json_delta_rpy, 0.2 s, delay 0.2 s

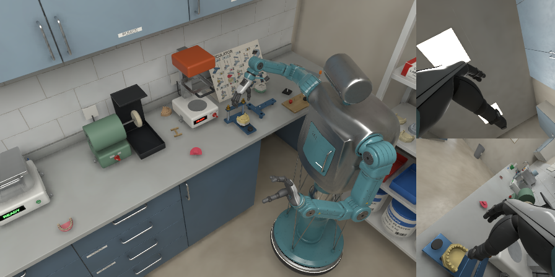R 314 -463 1108, 0 0 -100, 95 32 0, 79, tips 15 0 125, 23 94 125, 7 94 125. L 498 217 1237, 97 -6 22, 23 9 -97, 96, tips 15 12 123, 21 -106 124, 4 -106 125. Base. Camera 920 854 2232, -21 -69 -70, -95 32 -3

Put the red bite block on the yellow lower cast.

{"right": {"position": {"x": -0.3, "y": 0.2, "z": 0.0}}, "base": {"forward": 13.0, "left": 9.2, "turn_left": -0.8}}
